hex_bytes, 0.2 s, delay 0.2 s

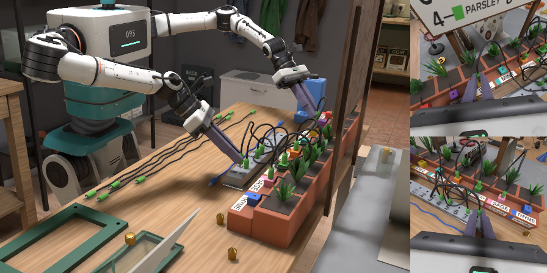R 95 467 992, 71 69 -11, -16 0 -99, 11. L 356 429 1245, 47 69 -55, -76 0 -65, 11. Base. Camera 1412, 1 38 92, 100 -2 0

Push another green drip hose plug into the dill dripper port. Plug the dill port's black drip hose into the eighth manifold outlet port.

800800800800800800FF3800800800800800800FFF800800800
